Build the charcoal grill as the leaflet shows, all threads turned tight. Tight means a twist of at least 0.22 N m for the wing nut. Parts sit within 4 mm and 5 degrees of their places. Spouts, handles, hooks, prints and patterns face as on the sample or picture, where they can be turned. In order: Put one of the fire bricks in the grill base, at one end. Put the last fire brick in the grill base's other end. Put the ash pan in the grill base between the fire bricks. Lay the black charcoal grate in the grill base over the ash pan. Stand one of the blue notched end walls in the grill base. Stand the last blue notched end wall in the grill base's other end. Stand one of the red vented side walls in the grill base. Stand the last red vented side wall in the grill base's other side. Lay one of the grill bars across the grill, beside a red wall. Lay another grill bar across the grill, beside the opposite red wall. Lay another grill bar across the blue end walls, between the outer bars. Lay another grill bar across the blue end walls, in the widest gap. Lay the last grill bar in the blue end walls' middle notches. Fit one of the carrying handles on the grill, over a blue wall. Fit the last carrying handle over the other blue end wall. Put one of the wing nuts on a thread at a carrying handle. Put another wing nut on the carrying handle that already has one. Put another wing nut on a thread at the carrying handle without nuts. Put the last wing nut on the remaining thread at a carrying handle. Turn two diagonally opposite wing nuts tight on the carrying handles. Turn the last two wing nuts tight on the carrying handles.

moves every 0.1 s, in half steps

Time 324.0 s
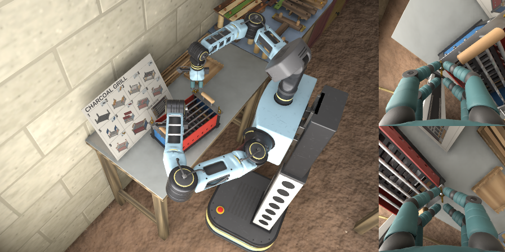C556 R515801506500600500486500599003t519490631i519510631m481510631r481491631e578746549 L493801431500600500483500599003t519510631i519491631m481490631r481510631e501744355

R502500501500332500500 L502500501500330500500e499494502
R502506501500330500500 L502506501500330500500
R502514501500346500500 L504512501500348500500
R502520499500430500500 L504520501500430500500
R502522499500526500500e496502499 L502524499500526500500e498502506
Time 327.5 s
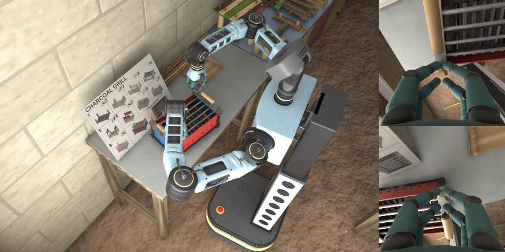C556 R515801506500600500576500564003t519490631i519509631m481510631r481490632e578746549 L493802431500600500574500567002t519509631i519491631m481490631r481510631e501744355

R502496501500330500500 L502496499499330502500e501488504
R502498501500330500500 L502498501499332502500
R504498499500330500500 L502500501499332502500
R504500501500332500500 L502498501500330500500
R502500501498332499500 L502500499500330500500
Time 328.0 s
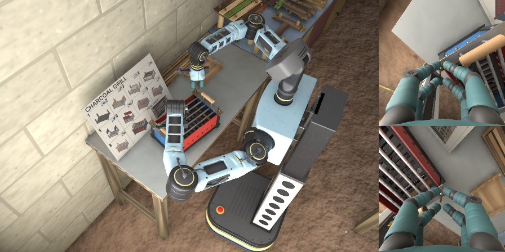C556 R515801506500600500475500597003t519490631i519509631m481510631r481490631e578747550 L493801431500600500472500596002t519509631i519491631m481490631r481510631e501743355

R502502501498332499500e500504500 L502500499500330500500e500494500
R502506499498330499500 L502506499500330500500
R502512499499346502500 L502512501499348502500
R502520499499430502500 L502520501499430502500
R502522501500526500500 L502524501500526500500e497506503
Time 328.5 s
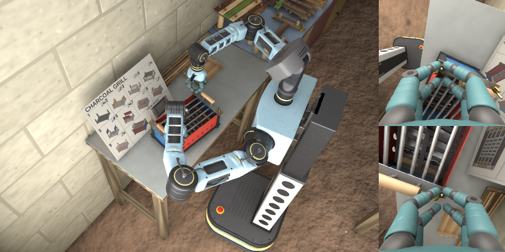C556 R515803506500600500409500542003t519490631i519509631m481510631r481490631e578749550 L493803431500600500408500539002t519509631i519491631m481490631r481510631e501743355

R502518501500606500500 L502518501500606500500e498506501
R502510501500646500500 L502510499500646500500e499502502
R502504499500662500500 L502502499500662500500
R502502501500666500500i500501501 L504500501500666500500t499501501
R502502501500668500500r500499500e497490497 L504500501500668500500
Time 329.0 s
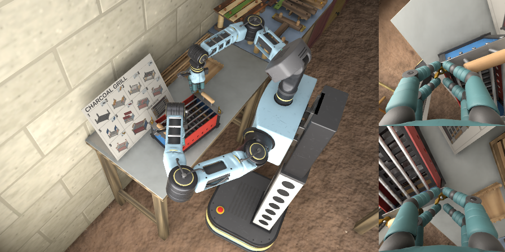C556 R515805506500600500481500598002t519490631i519509631m481510631r481491631e578750550 L493805431500600500478500598002t519509631i519491631m481490631r481510631e501744355

R502502501500670500500 L502500501500670500500
R502500499500670500500 L502500501500670500500t499502501
R502500501500670500500 L502500501500670500500e499500504
R502500501500670500500 L502500501500670500500m500501500
R502500501500670500500i500501500r500498500 L502500501500670500500
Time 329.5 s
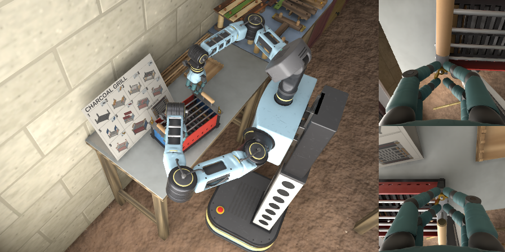C556 R515805506500600500580500560003t519490631i519509631m481510631r481491631e578748550 L493805431500600500578500562003t518510631i519491631m481490631r481510631e501744355

R502500501500670500500 L502500501500670500500
R502500501500670500500 L502500501500670500500t500501500
R502500501501670498500e497490497 L502500501500670500500e499500502
R502498501501652498500 L502500501500654500500
R502496501500570500500r500498501 L502496501500570500500t501500500
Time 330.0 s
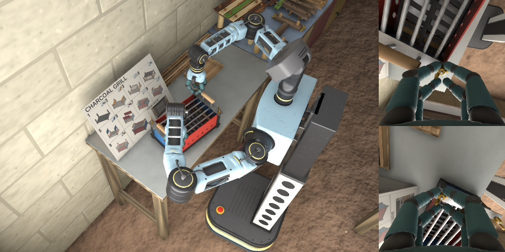C556 R515805506500600500591500458003t519490631i519510631m481510631r481491630e578747550 L493805431500600500592500460004t518511631i519491631m481491631r481510631e501745355

R502490501500474500500 L502492501500474500500t501499500
R502484501500394500500r500498501 L504484501500394500500m500499500
R502480501500354500500 L504478501500354500500
R502480499500338500500r500501500 L502478501500338500500e501484504
R502482499500334500500 L502482499500334500500
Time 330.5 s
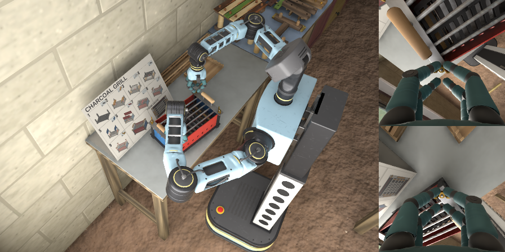C556 R515802506500600500597500525003t519490631i519510631m481510631r481490631e578747550 L493803431500600500596500528003t519510631i519491631m481491631r481510631e501745355

R502488499500332500500i500499500e500498500 L502488499500332500500
R504494501499330502500 L502494501500330500500
R502496501499330502500 L502496501500330500500
R502498501500330500500 L502498501500330500500
R502500501500330500500 L502498499500330500500e501490502
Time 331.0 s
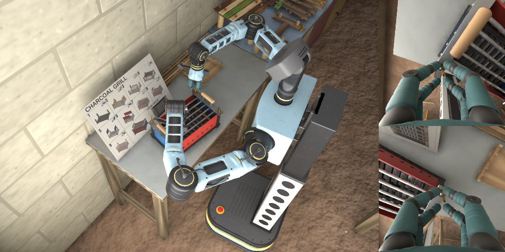C556 R515801506500600500519500598002t519490631i519509631m481510631r481490631e578747550 L493801431500600500516500599003t519510631i519491631m481490631r481510631e501743355

R502500499500330500500 L502500499500330500500
R502500499500332500500 L502500499499330502500
R502500499500332500500e498506499 L502500501499332502500
R502506501500332500500 L502506501499332502500
R502512501500346500500 L502512501500348500500
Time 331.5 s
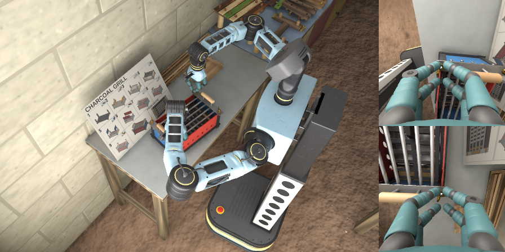C556 R515802506500600500420500561002t519490631i519509631m481510631r481490631e578749550 L493802431499600500419500558003t519510631i519491631m481490631r481510631e501742355

R502520501500430500500 L502520501500430500500
R502522501500526500500 L502522499500526500500e498506501
R502518499500606500500 L502518499500606500500e498506501
R502510499500646500500 L502510499500646500500e499500504
R504506499500662500500i500501500e502492501 L504506501500662500500t499501500
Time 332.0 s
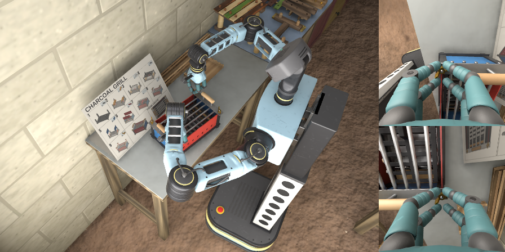C556 R515805506500600500441500581002t519490631i519509631m481510631r481492631e578751550 L493805431500600500439500579002t519509631i519491631m481491631r481510631e501743355

R502504501500666500500 L502502501500666500500
R502502501500668500500i500502500 L502500501500668500500
R502500501500670500500i500502501r500498501 L502500501500670500500
R502500501500670500500r500497501 L504500501500670500500
R502500501500670500500 L502500501500670500500t500502500e499500504
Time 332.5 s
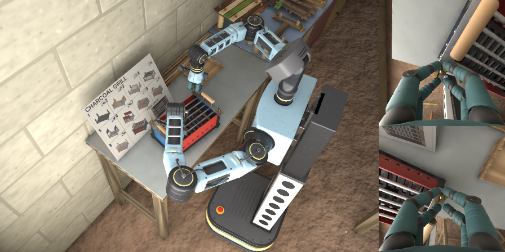C556 R515805506501600500546500589003t519490631i519509631m481510631r481491631e578749550 L493805431500600500544500590002t518509631i519491631m481490631r481510631e501744355

R502500501502670501500 L502500501500670500500t500502500
R502500501502670501500 L502500501500670500500t500502501
R502500501502670501500e497490497 L502500501500670500500
R502500501500670500500 L502500501500670500500t500499500i500504499m500503499r500497499
R502500501500670500500i500501500 L502498501500670500500t500494498i500508497m500509497r500491497
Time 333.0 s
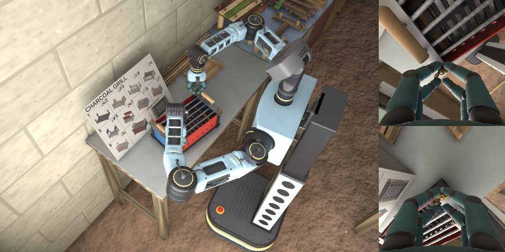C556 R515806506500600500600500497003t519490631i519510631m481510631r481491631e578748550 L493806431500600500600500500002t519510631i519492630m481491631r481508630e501745355

R502500501500662500500 L502498501500660500500t500493497i500509496m500510496r500490496
R502498501500620500500r500498501 L502500501500620500500t500496498i500505498m500506498r500494498
Lt500498499i500502499m500503499r500497499
R502498499500532500500 Lt500499500i500501500m500501500r500499500
Rr500498500 Li500499500r500499500
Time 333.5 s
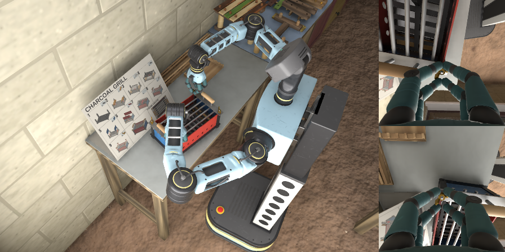C556 R515805506500600500579500438004t519490631i519510631m481510631r481490632e578748550 L493806431500600500581500441000t519508630i519494630m481494630r481507630e501746355

R502500501 Lt500500501m500499500r500500499
Rr500499500 Li500499500r500500499
R502500501500492500500i500499500 L502498501500492500500e499494504
R502496501500450500500 L502496501500452500500i500499501m500498501r500500501e500488506
R502490501500402500500 L502490501500402500500
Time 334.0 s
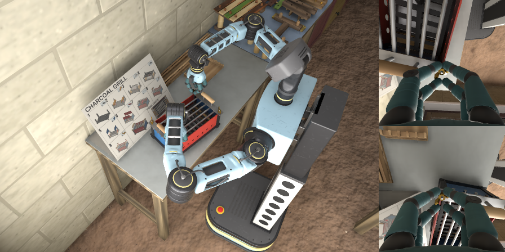C556 R515805506500600500585500447003t519490631i519510631m481510631r481489631e578748550 L493805431500600500586500450000t519508631i519492630m481493630r481508631e501745355

R502484501500362500500r500501500e502494501 L502484501500364500500t500501500i500498501m500497501r500501501
R502478499500342500500 L502478501500342500500
R502480499500334500500 L504478501500336500500r500501500
R502484499500332500500r500501500 L502482501500332500500t500501500
R504490501500332500500 L502488501500330500500
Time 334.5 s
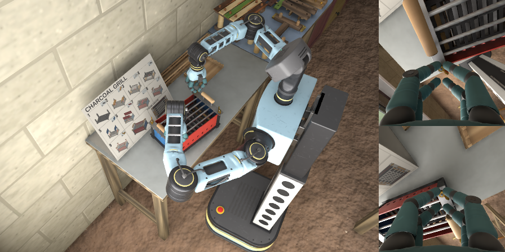C556 R515802506500600500589500546003t519490631i519509631m481510631r481490631e578747549 L493802431500600500587500548002t519509631i519491631m481490631r481509631e501743355

R502494501499332502500 L502494499500330500500e501490502
R502496501499330502500 L502498499499330502500
R502498499500330500500 L502498499499332502500
R502498499500330500500 L502498499500332500500
R502498499500330500500 L502498501500330500500e499494502
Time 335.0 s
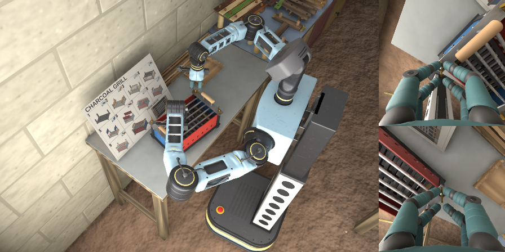C556 R515802506500600500497500600003t519490631i519509631m481510631r481490631e578749550 L493802431500600500494500600002t519510631i519491631m481490631r481509631e501742355

R502500501500330500500 L502498501500330500500
R502500501500330500500e500502500 L502500501500330500500
R502506501500330500500 L504506501500330500500e500490506
R502512501500348500500 L502512501500346500500
R502518501500430500500 L502520499500430500500
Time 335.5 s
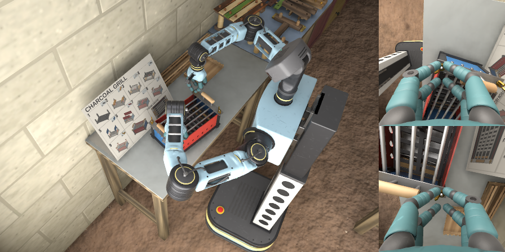C556 R515803506500600500411500545003t519490631i519509631m481510631r481490631e578750550 L493803431500600500409500542003t519510631i519491631m481490631r481509631e501741355

R502522501500528500500 L502522499500528500500
R504518499500606500500 L502520499498606499500
R504512499500646500500 L502510501500646500500e496506505
R502506499500662500500 L502504501500662500500e497504503
R502502501500666500500 L504502501500668500500
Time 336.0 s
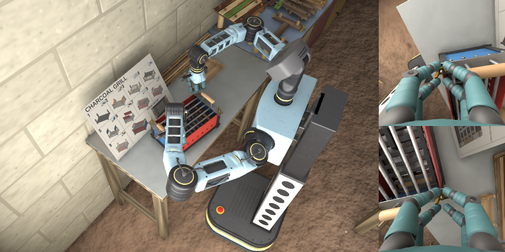C556 R515805506500600500460500592002t519490631i519509631m481510631r481491631e578751550 L493805431500600500457500590002t519509631i519491631m481490631r481509631e501742355

R502502501500668500500r500499500 L504500501500670500500
R502500501500670500500i500501500e499492502 L502500501500670500500e499502502
R502500501500670500500 L502500501500668500500
R502500501500670500500 L502500501500668500500t500502500
R502500501500670500500 L502500501500670500500
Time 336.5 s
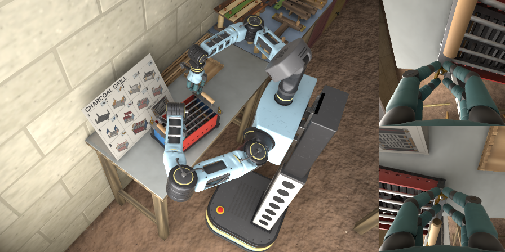C556 R515805506500600500565500576002t519490631i519509631m481510631r481491631e578750550 L493806431500600500562500578002t519510631i519491631m481490631r481509631e501743355

R502500501502670501500 L502500501501670498500m500501500
R502500501502670501500r500498500 L502498501501670498500t500501501e499500502
R502500501502670501500 L502500501500670500500
R502500501500670500500e497490497 L502498501500670500500
R502500501500652500500r500498501 L502498501500654500500t500499500
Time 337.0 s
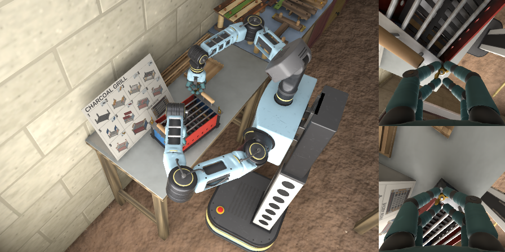C556 R515806506500600500597500475002t519490631i519509631m481510631r481491630e578750550 L493806431500600500597500478004t519511632i519491631m481491631r481509631e501744355

R502496501500570500500 L502496501500570500500
R502492501500474500500i500502500 L502492501500472500500
R502484501500394500500 L501484502500394500500
R504480499500354500500i500501500 L504478501500354500500m500499500e501486502
R504478499500338500500i500499500r500501500 L504478501500338500500e501484502
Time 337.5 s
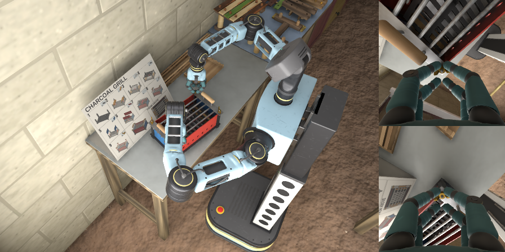C556 R515803506500600500600500504004t519490631i519511631m481510631r481489631e578749550 L493803431500600500600500507003t519510632i519491631m481491631r481509631e501744355

R504482499500334500500 L502482499500334500500e502486501
R502488501500332500500 L502488499499332502500e501488504
R502494501500330500500 L502494499499332502500e501490504
R502498501500330500500 L502498501500330500500
R502498501500330500500 L502498501500330500500
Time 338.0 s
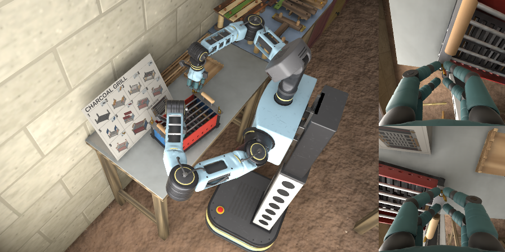C556 R515802506500600500541500591003t519490631i519510631m481510631r481490631e578749550 L493802431500600500538500592003t519510632i519491631m481490631r481509631e501742355

R502498499498330499500 L502498501500330500500
R502498499498332499500e498502499 L502498499499330502500e499494502
R502498499500332500500 L502500499499330502500
R502500501499332502500 L502500501499330502500
R502506501499330502500 L502506501500332500500e500490506
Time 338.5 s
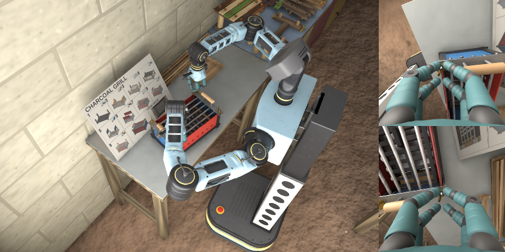C556 R515802506500600500436500577003t519490631i519510631m481510631r481490631e578750550 L493802431500600500433500574003t519510632i519491631m481490631r481509631e501741355

R502514501500346500500 L502512501500348500500
R502520501500430500500 L502518501500430500500
R502524499500526500500 L502522499500526500500
R502518499500606500500e500500500 L502518499500606500500
R502512499500646500500 L504512499500646500500
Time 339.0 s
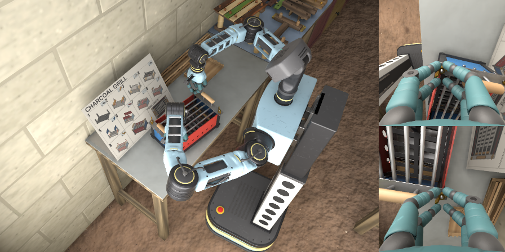C556 R515805506500600500425500566002t519490631i519509631m481510631r481491631e578752550 L493805431500600500423500564002t519509631i519491631m481490631r481509631e501741355

R502506501500662500500 L504506501500662500500e497506503
R502502501500666500500 L502502501500668500500
R502500501500668500500 L502502501500670500500
R502500501500670500500i500501501r500498500 L502500501500670500500t499501500e499500504
R502500501500670500500 L502500501500670500500
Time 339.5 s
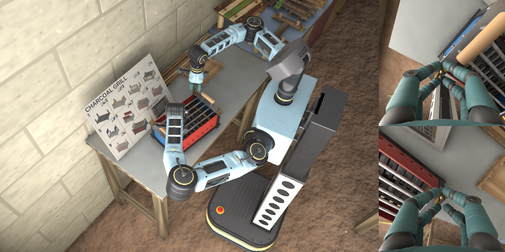C556 R515806506500600500525500597002t519490631i519509631m481510631r481491631e578751550 L493806431500600500523500597002t519509631i519491631m481490631r481509631e501743355

R502500501500670500500 L502500501500668500500
R502500501500670500500r500498501 L502498501500668500500t500502500
R502500501500670500500 L502498501500670500500
R502500501500670500500i500502500e498492499 L502500501501670498500m500501500e499502502
R502500501500670500500 L502500501500670500500
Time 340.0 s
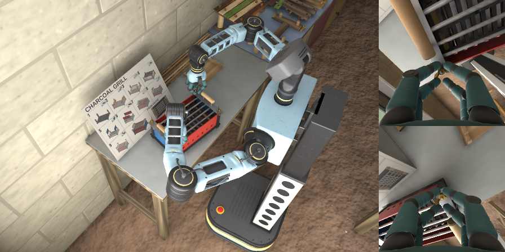C556 R515806506500600500598500519003t519490631i519509631m481510631r481490631e578751550 L493806431500600500598500522003t519511631i519491631m481490631r481509631e501744355

R502500501500670500500 L502500501500670500500
R502500501500662500500 L502498501500662500500
R502500501501620498500i500501501 L502498501500620500500t500499500
hold
R504500499500532500500 L504500501500532500500
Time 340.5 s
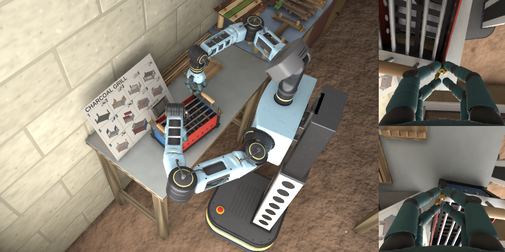C556 R515806506500600500580500440003t519490631i519510631m481510631r481490631e578750550 L493806431500600500582500442003t519510631i519491631m481491631r481509631e501745355

hold
Rr500500501 Lm500499501
Lt500499501
Ri500501500r500501500 Lt500499500
R502498501500492500500 L502498501500492500500m500499500
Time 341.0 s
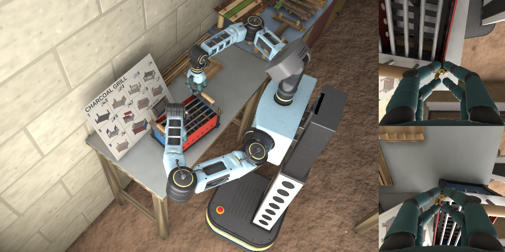C556 R515806506500600500578500437003t519490631i519510631m481510631r481490632e578750550 L493806431500600500580500440002t519509631i519491631m481491631r481509631e501745355

R502494501500450500500 L502494501500450500500e499494502
R502490501500402500500r500501499 L502490501500402500500t500501500
R502484501500362500500 L504484501500362500500
R502480501500342500500i500499500 L502480501500342500500e501486504
R502480499500334500500 L502480501500334500500e501484504
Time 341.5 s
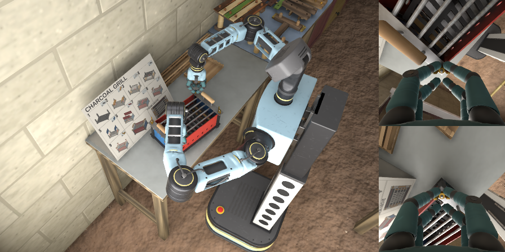C556 R515804506500600500600500503003t519490631i519510631m481510631r481491631e578750550 L493804431500600500600500506003t519510631i519491631m481490631r481509631e501744355

R502482499500332500500 L502482501500332500500e501486504
R502488499500332500500 L502488499500332500500e501488502
R502492501499332502500 L502494499500330500500m500501500e501490502
R502496501499330502500 L502496499500330500500
R502498501499330502500 L502498499499330502500
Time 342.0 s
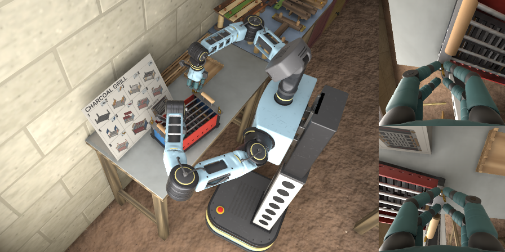C556 R515802506500600500541500591003t519490631i519509631m481510631r481491631e578750550 L493802431500600500538500593003t519510631i519491631m481491631r481509631e501741355

R502500501500330500500 L502498501499332502500
R502500499500330500500 L502498501499332502500e499494504
R502500499500330500500 L502498501500330500500
R502500501500330500500 L502500501500330500500e501488504
R502506501500332500500e500502500 L502506499500330500500
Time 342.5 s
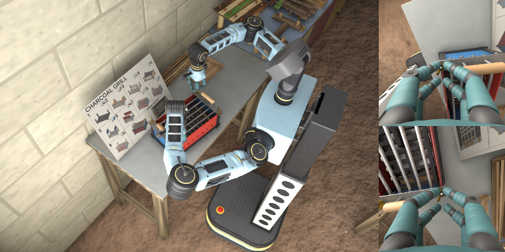C556 R515802506500600500435500576003t519490631i519509631m481510631r481491631e578751550 L493802431500600500433500574003t519510631i519491631m481491631r481509631e501740355

R502512501500348500500 L502512499500348500500
R502518501500430500500 L504520501500430500500
R502522501500526500500 L502524501500526500500
R502518501500606500500 L502518501500606500500e495510503
R502512499500646500500 L502510499500646500500e497506503
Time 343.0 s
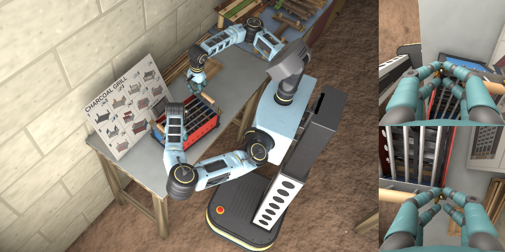C556 R515805506500600500425500566002t519490631i519509631m481510631r481491631e578753550 L493805431500600500423500564002t519509631i519491631m481491631r481509631e501741355

R504504499500662500500 L502504499500662500500e499500504
R504502499500666500500 L504502501500666500500
R502502501500668500500i500501500r500498501 L504500501500668500500
R502502501500670500500 L504500501500670500500m500499500
R502500501500670500500r500497501e500496500 L502500501500670500500
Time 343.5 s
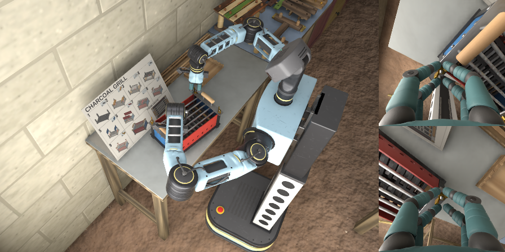C556 R515806506500600500525500597002t519490631i519509631m481510631r481492630e578753550 L493806431500600500522500597002t519509631i519491631m481491631r481509631e501742355

R502500501502670501500 L502500501500670500500
R502500501502670501500 L502500501500670500500
R502500499502670501500r500497501 L502500499500670500500
R502500499500670500500 L500500500500670500500e500504500
R502500501500670500500i500501500e497494497 L500500500500670500500
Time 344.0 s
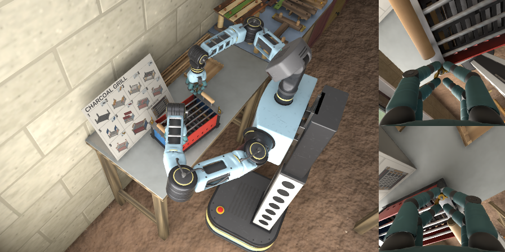C556 R515806506500600500598500519003t519490631i519509631m481510631r481491631e578752550 L493806431500600500598500522003t519510631i519491631m481491631r481509631e501743355

R502500501500670500500r500497501 L502500501500670500500t500501501
R502498501500654500500 L502498501501652498500
R502496501500570500500r500498501 L502494501501570498500t500499500e499498504
R502492501500472500500 L501490502500474500500m500499500
R502486501500394500500 L501484502500394500500t500499499
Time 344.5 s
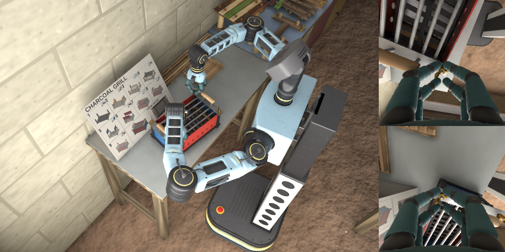C556 R515805506500600500594500465003t519490631i519510631m481510631r481489632e578751550 L493805431500600500595500467002t519510631i519491631m481491631r481509631e501744355

R502480501500354500500 L504480501500354500500e501486502
R502480499500338500500r500501500 L502480499500338500500e502488501
R502482499500334500500r500502499 L502482499500334500500e502488501
R502488499500332500500 L502488499500332500500e501488502
R502492501500332500500 L502492499500330500500e501490504
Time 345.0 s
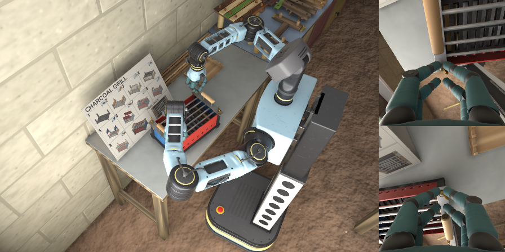C556 R515802506500600500576500565003t519490631i519510631m481510631r481490631e578751550 L493802431500600500574500567002t519509631i519491631m481490631r481509631e501741355

R502496501500330500500 L502496501498330501500e499490504
R502498501500330500500 L502498501499330502500
R502500501500330500500 L502500501499330502500
R502500501498330499500 L502500499500330500500e501492502
R502498499498330499500 L502500499500330500500
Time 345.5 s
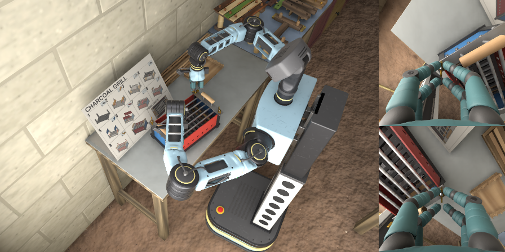C556 R515802506500600500475500597003t519490631i519510631m481510631r481490631e578751550 L493802431500600500472500596002t519509631i519491631m481490631r481509631e501740355

R502500499498332499500 L502500499500332500500
R502506499499332502500 L504504501500332500500
R502512501499348502500 L504512501500348500500e498494506
R502520501499430502500 L502520501500430500500
R502522501500526500500 L502522501500526500500
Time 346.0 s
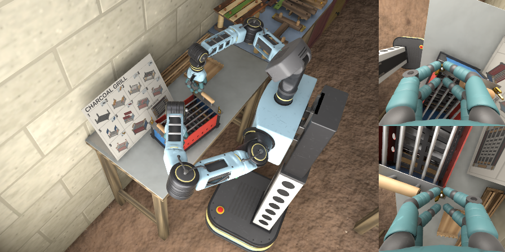C556 R515804506500600500409500542003t519490631i519510631m481510631r481490631e578753550 L493804431500600500408500539002t519509631i519491631m481490631r481509631e502739355

R502518501500606500500e501500498 L502518499500606500500
R502512501500646500500 L502510499500646500500
R502506501500662500500 L502506501500662500500t500502501
R502502501500666500500i500500501r500499501 L501502502500666500500e498506501
R502502501500668500500r500498501 L501502502500668500500
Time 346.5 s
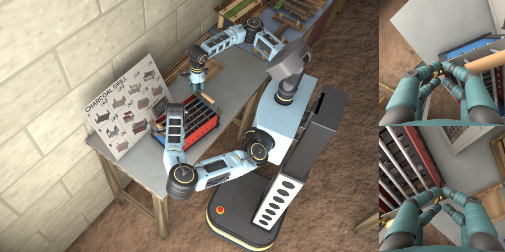C556 R515806506500600500481500598003t519490631i519510631m481510631r481492630e578753550 L493806431500600500478500598001t519508631i519491631m481490631r481509631e501741355

R502500499500670500500 L502500501500670500500t499502501
R502500499500670500500r500498501 L502500501500670500500t499502501e499500504
R502500499500670500500 L502500499500670500500m500501500
R502500501500670500500r500497501e498494499 L502498499500670500500t500502501e501500498
R502500501500670500500i500500499 L502498499500670500500
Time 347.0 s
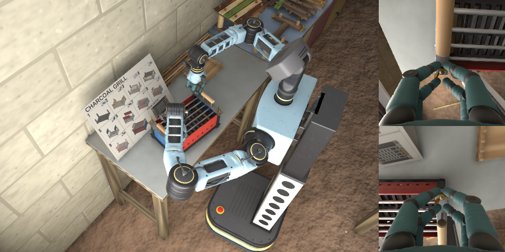C556 R515806506500600500580500560003t519490631i519510632m481510631r481491631e578754550 L493806431500600500578500562003t518510632i519491631m481490631r481509631e501742355

R502500501500670500500r500497501 L502500501500670500500
R502500501500670500500 L502500501501670498500
R502500501500670500500 L502500501501670498500e498506499
R502500501501660498500 L502500501500660500500
R502500501501620498500 L502500501500620500500t500499499
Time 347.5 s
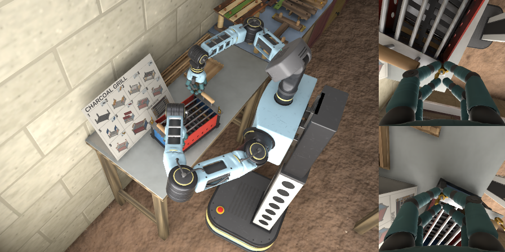C556 R515806506500600500590500456003t519490631i519510631m481510631r481491631e578753550 L493806431500600500591500458004t518511632i519491631m481491631r481509631e501743355

Rr500497501
R502500501500532500500
Rr500497501
Rr500498501 L503498503500504500500t500499500
hold
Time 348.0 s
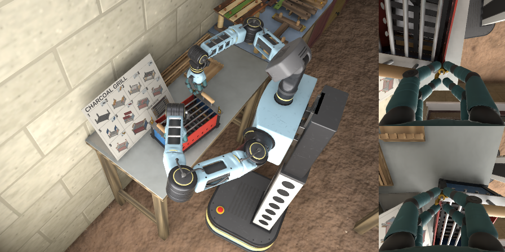C556 R515806506500600500578500438003t519490631i519510631m481510631r481489632e578753550 L493806431500600500580500440003t519510631i519491631m481491631r481509631e501743355

Ri500499501r500499501
R502498501500496500500 L502498501500498500500m500499501
R502496501500460500500r500500501 L502496501500460500500
R502492501500412500500r500501500 L502492501500410500500e501490502
R502486501500368500500 L502486501500368500500m500499500
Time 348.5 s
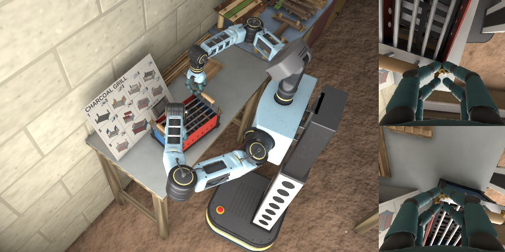C556 R515805506500600500591500459002t519490631i519509632m481510631r481489632e578753550 L493805431500600500592500462002t519509631i519491631m481490632r481509631e501743355

R502480499500346500500i500500499r500502499 L502480499499346502500
R502478499499336502500 L502478499499336502500m500500499
R502480499499332502500r500501499e500490500 L502480499499332502500e501488502
R504488501499330502500i500501500 L502488499500330500500e501488502
R504494501500330500500 L504494501500330500500e501486502
